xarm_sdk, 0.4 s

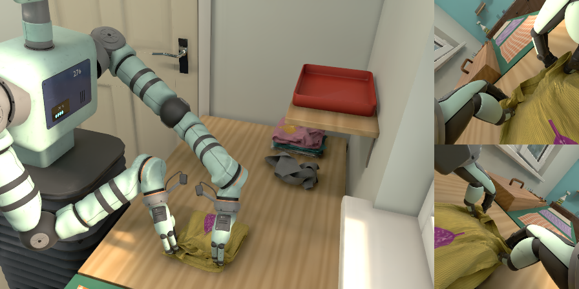R 440 -120 21, 25 10 -96, 39 -92 0, 3, tips 14 35 102, 17 50 105, 4 50 104. L 557 -119 21, 2 0 -100, -18 98 0, 2, tips 13 -36 103, 17 -50 105, 4 -51 105. Base. Camera 726 -720 723, -25 82 -52, 95 30 2
right.set_servo_cartesian([440.3, -119.7, 20.6, 179.7, -15.8, 23.2])
right.set_gripper_position(28)
right.move_thumb(14.4, 34.9, 102.3)
right.move_index(17.2, 50.3, 104.8)
right.move_middle(3.8, 50.0, 103.9)
left.set_servo_cartesian([556.9, -118.9, 21.3, -179.7, 0.9, -169.7])
left.set_gripper_position(22)
left.move_thumb(12.8, -35.8, 102.7)
left.move_index(16.5, -50.3, 104.7)
left.move_middle(4.1, -50.6, 104.7)
base.move(0.0, 0.0, 0.0)

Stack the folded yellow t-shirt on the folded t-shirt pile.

right.set_servo_cartesian([439.9, -116.5, 45.7, 178.5, -15.3, 24.6])
right.set_gripper_position(0)
right.move_thumb(15.3, 49.2, 96.1)
right.move_index(16.8, 37.6, 99.7)
right.move_middle(3.9, 45.0, 101.9)
left.set_servo_cartesian([557.5, -115.5, 47.2, -178.5, 1.4, -169.4])
left.set_gripper_position(0)
left.move_thumb(14.9, -51.6, 95.6)
left.move_index(16.5, -38.1, 99.8)
left.move_middle(4.2, -44.0, 101.8)
base.move(0.1, 0.0, 0.0)
